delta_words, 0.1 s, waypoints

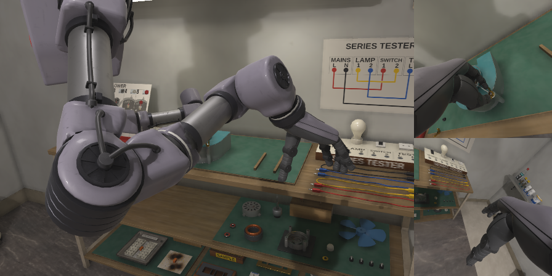R 178 332 599, 0 100 0, 94 0 33, 96, tips 15 -12 123, 26 105 124, 5 106 125, -16 106 122, -40 102 103. L -45 539 1294, 1 100 -1, -22 -1 -97, 5, tips 15 -32 124, 22 -61 125, 5 -44 74, -11 -40 66, -27 -38 59. Base. Camera 667, -3 38 92, 100 8 0

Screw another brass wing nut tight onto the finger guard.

R right 0 tipaway 0t500500500i500500500m500500500r500500500l500500500 L right 1 down 7 near 1 ccw 31 open 1t500500499i500501501m500500500r500500500l500500501 B500500500
